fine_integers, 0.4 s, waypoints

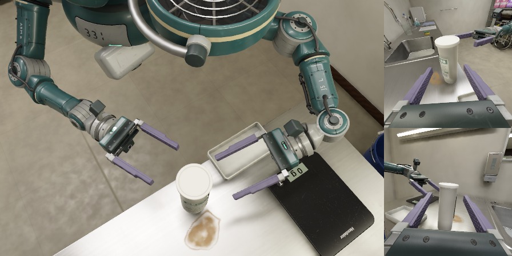R 392 205 159, 36 92 12, 93 -36 0, 80. L 383 351 139, 52 -78 -34, -83 -56 0, 80. Camera 576 310 736, -43 -9 -90, -21 98 0
39207,20476,15943,-13673,-9366,-15509,8000,38311,35111,13869,19448,-10421,13686,8000

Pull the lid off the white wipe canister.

41221,24931,17588,-13650,-9253,-15543,8000,41066,30614,10471,19447,-10418,13682,8000
